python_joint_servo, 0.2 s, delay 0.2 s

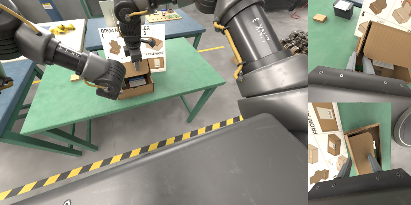R joints 117 6 -116 83 -67 17 78, 615 -82 191, 22 0 -98, -98 2 -22, 48. L joints 112 -5 -126 115 -74 -42 35, 581 55 130, 80 0 -60, 1 -100 2, 20. Torso joints 673. Base. Camera 116 -22 556, 52 -17 -83, -31 -95 0
right.servo_j([2.036, 0.105, -2.032, 1.450, -1.168, 0.291, 1.366])
right.gripper.move(0.048)
left.servo_j([1.947, -0.093, -2.203, 1.999, -1.289, -0.729, 0.615])
left.gripper.move(0.020)
torso.move(0.673)
base.move(0.000, 0.000, 0.000)

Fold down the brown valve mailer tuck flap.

right.servo_j([2.033, 0.107, -2.034, 1.454, -1.164, 0.281, 1.366])
left.servo_j([2.008, -0.133, -2.222, 2.063, -1.295, -0.694, 0.709])
torso.move(0.674)
